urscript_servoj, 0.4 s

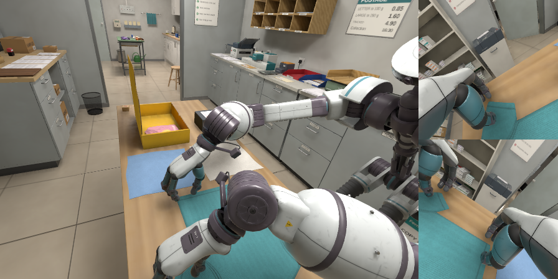R joints 108 29 -59 82 45 -81 43, 951 -122 45, 0 0 -100, 100 0 0, 38, tips 21 29 153, 29 87 154, 6 87 154. L joints 112 21 -62 64 46 -75 37, 1027 107 43, 0 0 -100, -100 -1 0, 39, tips 21 -28 153, 30 -87 155, 6 -88 154. Torso joints 287. Base. Camera 1089 315 525, -37 -77 -52, -92 39 7
servoj([1.8781, 0.5127, -1.0273, 1.4360, 0.7797, -1.4211, 0.7469]) # right
rq_move(174) # right
set_thumb([0.021, 0.029, 0.153]) # right
set_index([0.029, 0.087, 0.154]) # right
set_middle([0.006, 0.087, 0.154]) # right
servoj([1.9634, 0.3746, -1.0755, 1.1180, 0.8002, -1.3074, 0.6465]) # left
rq_move(172) # left
set_thumb([0.021, -0.028, 0.153]) # left
set_index([0.030, -0.087, 0.155]) # left
set_middle([0.006, -0.088, 0.154]) # left
set_torso([0.287])
set_base([0.000, 0.000, 0.0000])

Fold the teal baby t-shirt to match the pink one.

servoj([1.8637, 0.5070, -1.0317, 1.4371, 0.7655, -1.4111, 0.7561]) # right
rq_move(173) # right
set_thumb([0.021, 0.028, 0.154]) # right
servoj([1.9486, 0.3723, -1.0774, 1.1222, 0.7886, -1.2985, 0.6556]) # left
set_thumb([0.022, -0.028, 0.153]) # left
set_middle([0.006, -0.087, 0.154]) # left
set_base([0.000, 0.000, -0.0001])
